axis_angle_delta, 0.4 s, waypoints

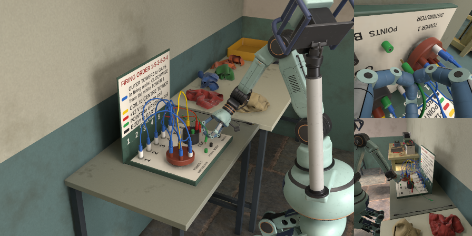R 413 82 111, 37 65 -66, 29 60 75, 2, tips 0 -7 130, 10 3 132, -9 3 133. Base. Camera -216 1557 1048, 42 -78 -47, -88 -47 0

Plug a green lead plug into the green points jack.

position: 0.0 0.0 -1.0; rotation: 0.77 -0.28 -0.57 0.2; gripper: 0.0; thumb: 0.0 0.8 -0.6; index: -1.7 -0.7 -1.4; middle: 1.7 -0.7 -1.4
base: 0.0 0.0 0.0
